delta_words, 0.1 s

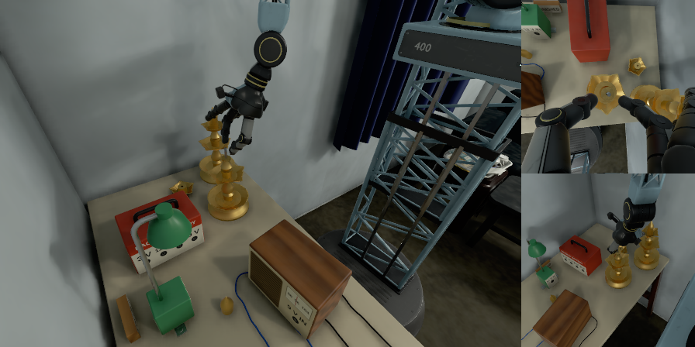R -77 390 663, -38 92 -13, -47 -8 88, 35, tips 0 -30 176, 30 124 157, 0 28 178, -30 124 157. Camera 1415, 2 61 80, 100 -4 0

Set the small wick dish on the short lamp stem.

R left 36 up 15 near 2 tipaway 1 ccw 14 tipright 2 open 1t500501500i500500500m500500500r500500500
